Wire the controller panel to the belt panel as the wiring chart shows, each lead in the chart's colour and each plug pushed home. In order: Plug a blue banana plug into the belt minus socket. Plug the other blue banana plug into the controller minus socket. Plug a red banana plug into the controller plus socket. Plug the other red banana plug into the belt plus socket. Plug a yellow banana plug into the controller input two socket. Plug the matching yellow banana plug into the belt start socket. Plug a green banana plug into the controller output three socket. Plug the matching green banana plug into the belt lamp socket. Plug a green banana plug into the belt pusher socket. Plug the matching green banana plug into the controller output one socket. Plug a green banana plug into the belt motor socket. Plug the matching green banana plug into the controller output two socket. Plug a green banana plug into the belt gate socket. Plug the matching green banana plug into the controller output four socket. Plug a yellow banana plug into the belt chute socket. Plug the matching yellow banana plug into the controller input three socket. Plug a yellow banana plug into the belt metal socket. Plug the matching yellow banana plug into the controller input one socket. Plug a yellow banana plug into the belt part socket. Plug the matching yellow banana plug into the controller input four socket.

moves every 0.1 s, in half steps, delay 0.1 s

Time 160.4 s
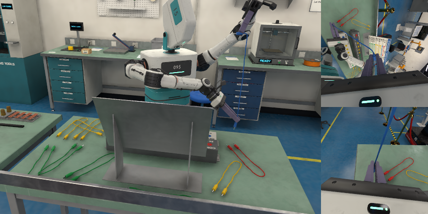C523 R607652563572564473465500406006e493593548 L592538559456568441504436423013e620546650

R505506497
R509508498
R509508496
hold
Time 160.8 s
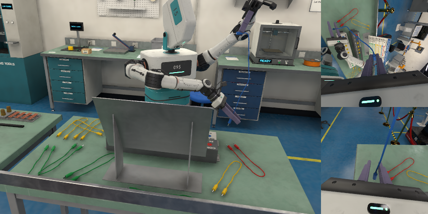C523 R609654562572564473465500406028e494594549 L592538559456568441504436423013e620546650

hold
hold
R502500501498500499472
hold
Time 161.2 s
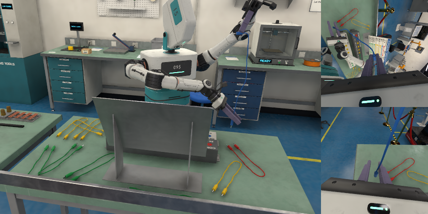C523 R609654562572564473465500406028e494594549 L592538559456568441504436423013e620546650

R500500500
hold
hold
hold
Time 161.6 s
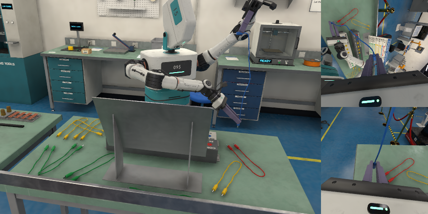C523 R609654562572564473465500406012e494594549 L592538559456568441504436423013e620546650

hold
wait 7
R489494486 L501502502
R474486467 L505504506
R456476443e440474478 L507508510
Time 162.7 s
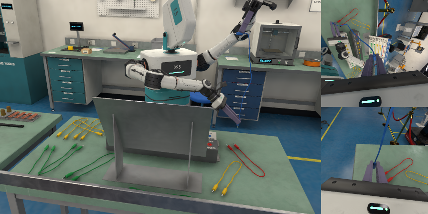C523 R608653560572564473465500406012e493594548 L592538559456568441504436423013e621547650

R441468422e421466477 L511512514
R433464409e408464479 L512514516
R430462406501500502500e408470486 L511514518
R430460406e409470492 L511512518
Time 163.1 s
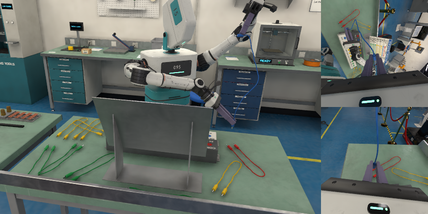C523 R595646542572564473465500406012e477588544 L595541562456568441504436423013e624549653

R430462406e417472499 L512514516
R433462409 L512526516
R439460415 L513542514
R451460427 L511570514
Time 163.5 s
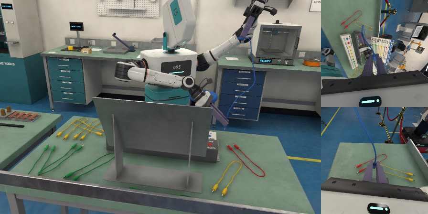C523 R580638522572564473465500406012e459583543 L597545565456568441504436423013e628552658

R458458436 L509596513
R466458440 L507614510e542560550
R467458442 L507620510e535560550
R466460446 L505620510
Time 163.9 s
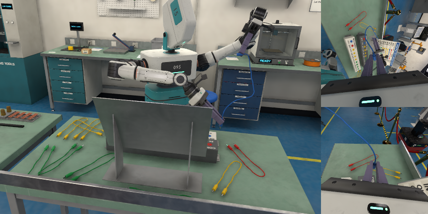C523 R571629508572565473465500406012e450582544 L599567568456568441504436424013e636563667

R467464451500506500500 L505616510499504498500
R471478471501520502500 L503602505491512489500
R473494494504534507500 L502584501485520481500
R473510519505546510500 L499564496476528474500
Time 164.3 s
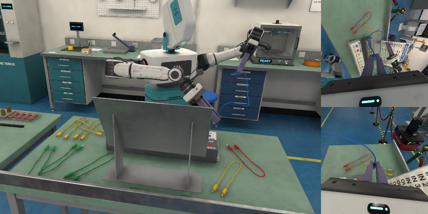C523 R564622500568566467456501410012e447580545 L600591569456567440496432427013e642576676

R475520534505554510500e525444516 L498550491472534469500
R476524541504560507500e544446515 L499544489469538464500
R475526543502564507500 L497544489466540461500
R474528540499564504500 L495546488464540458500
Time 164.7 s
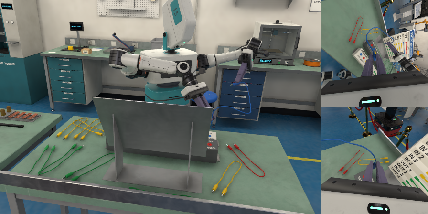C523 R558627508541571443420499440012e455567548 L599604567457565437455424453013e644584679

R475530536498564501500 L498546487464540458500
R476536531494564498500 L498548487466540459500
R480544525488562499500e606500516 L498548487466538459500e502514509
R481550522486560498500e607512519 L495548488467538457500
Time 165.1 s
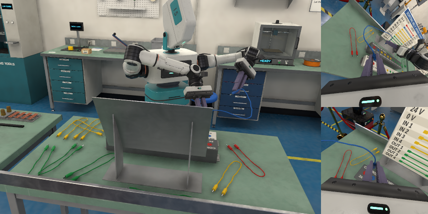C523 R553634514514568428402498478012e469565550 L598613564457562434427434485013e645588679

R481552522485556495500 L497546489465538456500
R485552514488540497500 L497548489465536456500
R493554508492524498500 L497546489467536457500
R496548505 L495544488467536455500
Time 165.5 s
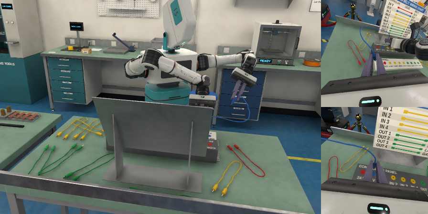C523 R549645518489561421401499513012e490570553 L598623562458558430410463523013e645591681

R498540501500502500500 L495544488469534457500
R500524500 L496534491476526468500
R500510500 L499522496485516479500
R500504500 L499512498491508487500
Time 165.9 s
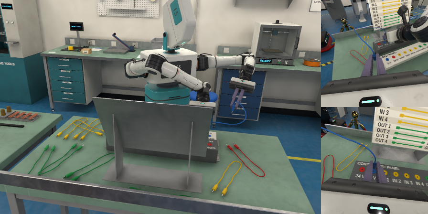C523 R549652518487560421401500516012e494576553 L597632559458556428412495547013e645595680

R500502500
hold
L500500500500500500500
hold
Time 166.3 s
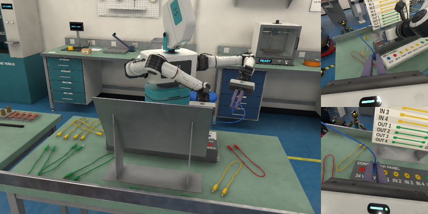C523 R549652518487560421401500516012e494576553 L597633559459555428413500549013e645595680

hold
hold
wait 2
R499500502
R498502506
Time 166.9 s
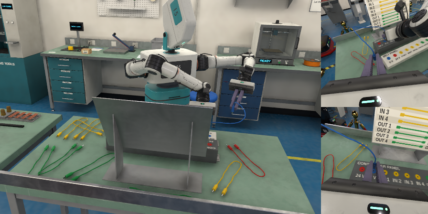C523 R549652518487560421401500516012e494576553 L597633559459555428413500549013e645595680

R498502506
R499502504
hold
R498506499
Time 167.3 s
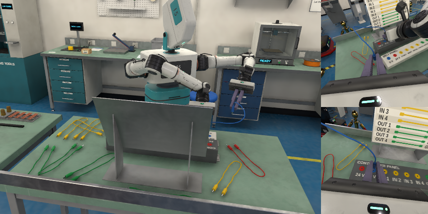C523 R549653519487560421401500516012e494576553 L597633559459555428413500549013e645595680

R498508499
R500510500
R502510501
R500510500
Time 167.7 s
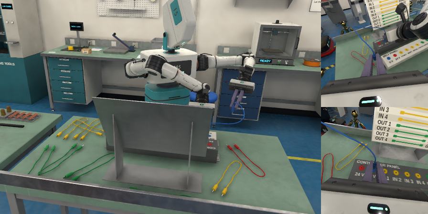C523 R549654519487560421401500516012e495577553 L597633559459555428413500549013e645595680

R500512500
R500512500
R500512500
R500514500
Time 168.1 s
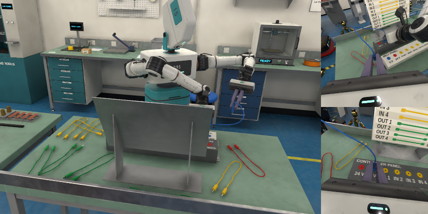C523 R549656519487560421401500516012e496578553 L597632559459555428413500549013e645595680

R500516500
R500516500
R500518500
R500522500
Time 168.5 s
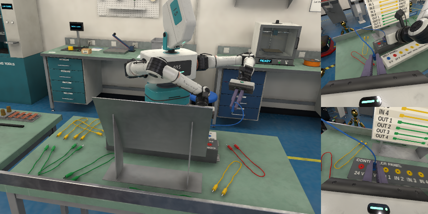C523 R549658519487559420401500516012e496580553 L597632559459555427413500549013e645595680

R500522500
R500524500
R500528500
R501502498502500501500
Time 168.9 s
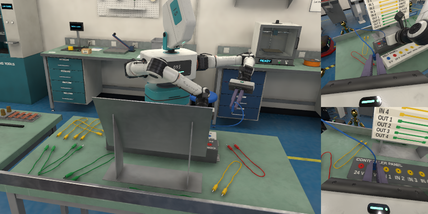C523 R549659519487559420401500516012e497581553 L597632559459555427413500549013e645595680

hold
R500502500
hold
hold
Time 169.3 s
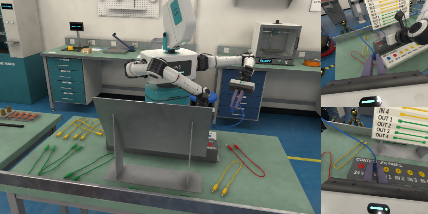C523 R549659519486559420401500517012e497580553 L597633559459555428413500549013e645595680

hold
R500502500502500499515
R499504502
hold
R499502502502500501500
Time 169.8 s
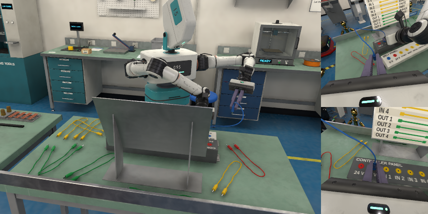C523 R549659519487560421401500517012e496580553 L597632559459555428413500549013e645595680

hold
hold
R501498502502500501500
R502494509507500498500
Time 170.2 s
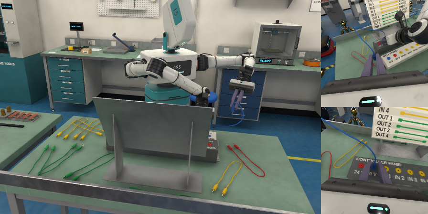C523 R549659520487560421401500517027e496580553 L597633559459555428413500549013e645595680

R504486522516500496500
R507474540526500495500
R510468553535500494500 L494500498
R511466564543500494500 L478500496
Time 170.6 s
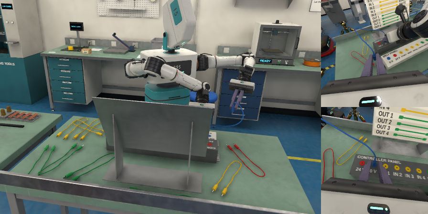C523 R550655526489572431401500517027e491576551 L597632559459555428413500549013e645595680

R511460568548500493500 L455502491
R512452566548500491500 L427504485
R508440557542500493500 L412512480
R506420537526500495500 L414534481
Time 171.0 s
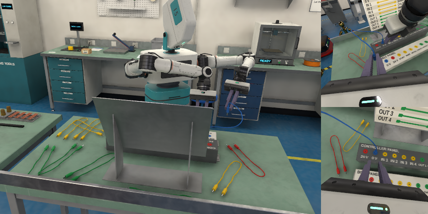C523 R552647539493590456401500516027e485574550 L587633557459556428413500549013e646593674

R496408520513500498506 L425558486
R478410512 L440576491
R453424511 L459582492e496542455
R425444513 L476574495
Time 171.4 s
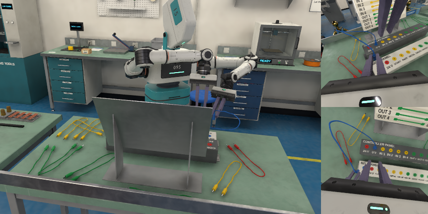C523 R551628545495595468401500516027e480567551 L571645553459556428413500549013e645596660

R414464514500502500506e419466505 L490560499
R428480512502502501497e431468513 L498544499
R455490510501500502500 L500528500
R480496505 L500516500
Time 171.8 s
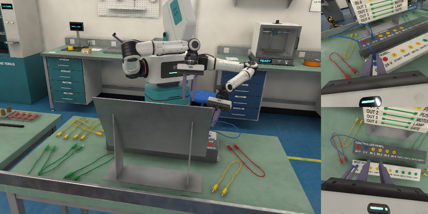C523 R533618548496595468401501516033e463559552 L567659552459555427413500549013e644605656

hold
L502502501
hold
hold
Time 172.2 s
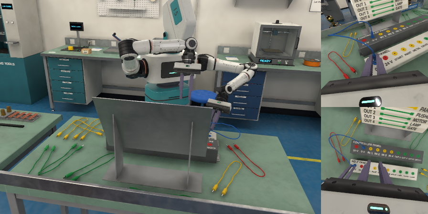C523 R532618548495595468401500516030e462559552 L567660553459555427413500549013e644606656

hold
hold
hold
hold
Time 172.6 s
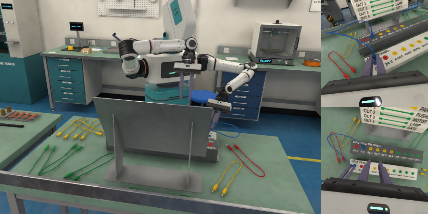C523 R532618548495595469401500516030e463559552 L568660553459555427413500549013e644606656

hold
hold
hold
L501500498
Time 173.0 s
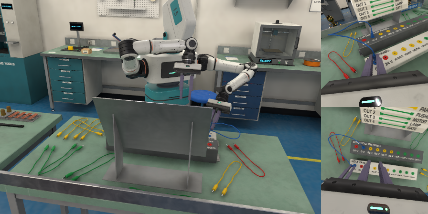C523 R532618548495595469401500516030e463559552 L568660553459555427413500549013e644606656

L502502499
L502504499
L502506499
L500508500
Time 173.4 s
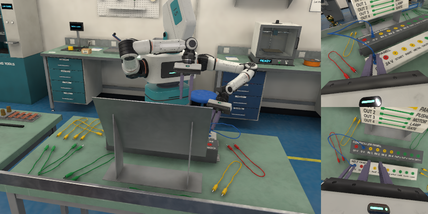C523 R532618548495595469401500516030e463559552 L568661552459555427413500549013e644606656

L500510500
L500512500
L500512500
L500518500
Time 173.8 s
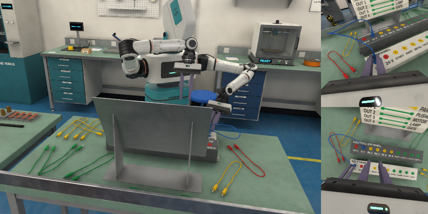C523 R532618548495595468401500516030e463559552 L568662552459555427413500549013e644607656

R501502498 L500522500
L500526500504500499500
L501530498
L499520498
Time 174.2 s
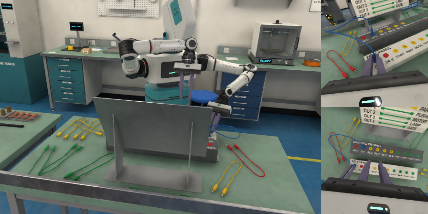C523 R532618548495595469401500516030e463559552 L568665552459555427413500549013e644609656

L501520498
L501524498
L501522498
L501526498
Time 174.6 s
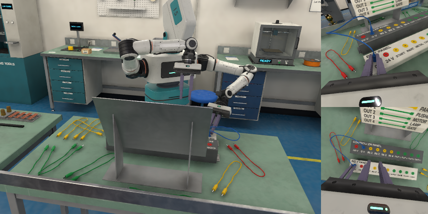C523 R532618548495595468401500516030e463559552 L568666553458554427413500550013e644610656

L501530498
L501502498502500499500
hold
hold
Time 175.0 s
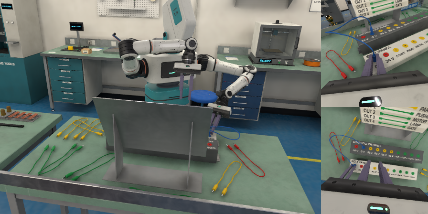C523 R532619548495595469401500516030e463559552 L568666552458554427413500550013e644611657

hold
hold
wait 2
L501502498502500501514
hold
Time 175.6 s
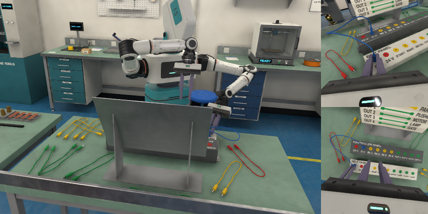C523 R532618548495595469401500516030e463559552 L568666552458554427413500550013e644611656

L501502498502498499500
hold
L498500499
hold
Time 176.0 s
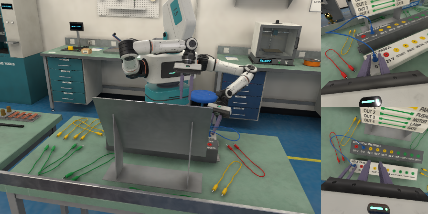C523 R532618548495595469401500516030e463559552 L568666552459556428413500549027e644610655

R499502496502500499500 L501498502
R496510486511498499500 L506494508505500497500
R492518471523498499500 L511488518512500493500
R487528450538496497500 L518480530520500487500
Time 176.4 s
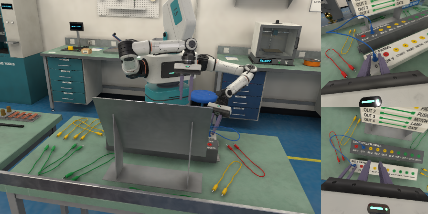C523 R532619547495596472401499515030e461561551 L569666553460557428413500549027e644609656

R486538435549494496500e482534482 L525474543528500483500e502422499
R483540428554494493500e493564473 L529470550535502479500
R483536428553494490500 L532468555540502478500
R482536434550494494500 L528470552539502480500
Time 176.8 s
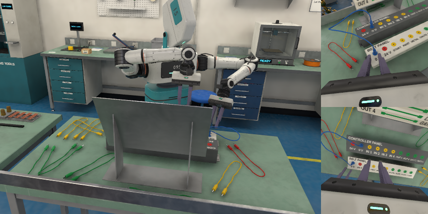C523 R528627532499599512401498511030e459576544 L575659563469577444413500549027e644591656

R485528444541494495500 L526466547535504481503
R492520458533496495500 L517450528524508488500
R494514469524496497500 L503430503513516498500
R496508484511498499500 L491416472500522506500
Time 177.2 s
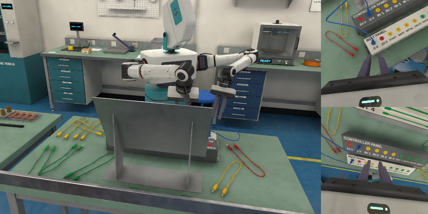C523 R526633521503591541400500507030e471584543 L579650571475589463415499553030e642582654

R499504496 L482412449492524514500
L472418431486526519500
L470426418482526518500e484496454
R501500498500500500500 L468430411480524519500
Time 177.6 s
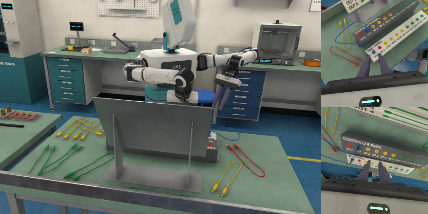C523 R525634519502590544400500506030e472585543 L575633561462585463425495566030e641582649

R500500500 L466430409478524519500
L470434410478522519500
L471438414478520517500
L476452433483516514500
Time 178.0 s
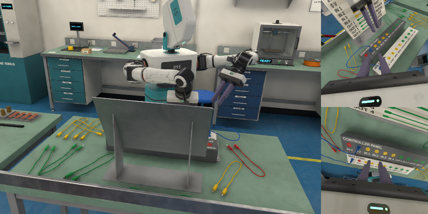C523 R525634519502590544400500506030e472585543 L568616539442571461441497581030e634584632

L484466456489512509500
L494482477493506504500
L498494491
L501500498498498501500
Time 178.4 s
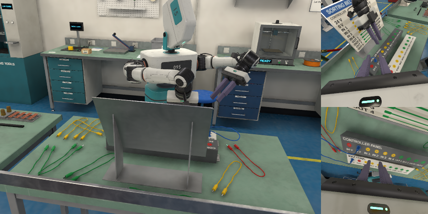C523 R525634519502590544400500506030e472585543 L565610531435565461448499586030e631585627

hold
hold
hold
B495500507
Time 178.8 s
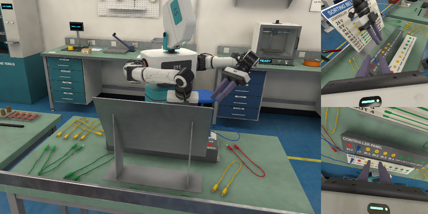C523 R525634519502590544400500506030e472585543 L565610531435564460448500585030e631585627

B483500520
L501498504 B469499536
R502494507 L502496509 B457498549
B449497560
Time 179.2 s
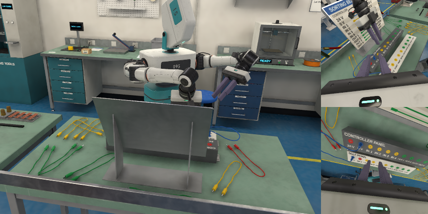C523 R530634526500590544400500501030e476585547 L569610540437564456443500582030e629586640

B444497566
R500500500500498500500 B442497568
L499498502 B444497566
B449497559
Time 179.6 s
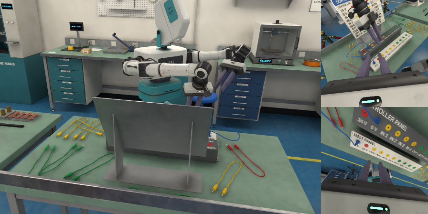C523 R543633554491590543402500481030e486585564 L578610575447564445428500569030e618586685

B458497549
L499502496 B470498536
R499502496 L500504494 B484499520
R501504496500502500500 B498500506
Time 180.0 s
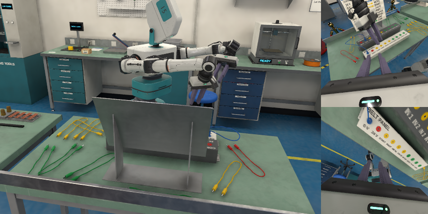C523 R548633577484590541406499465030e491585578 L579609603456564437418500557030e602586718

R500504494 L500504494 B512500500
R501502496 B525500499
B537500499
B547501500
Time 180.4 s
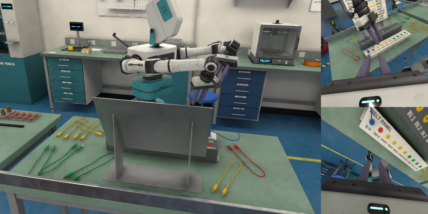C523 R551633574485590541406500465030e494585575 L583610601457564436417500556030e605586716

B555501500
B560500500
L502500499 B562500499
B560500499
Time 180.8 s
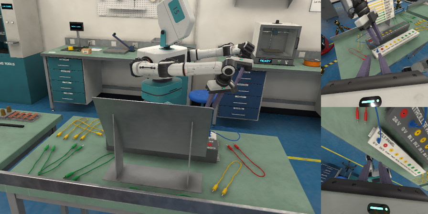C523 R572634557484590541406499465030e517585555 L604610584457564437418500557030e628585696

B556500500
B549500500
B539500500
B527500500
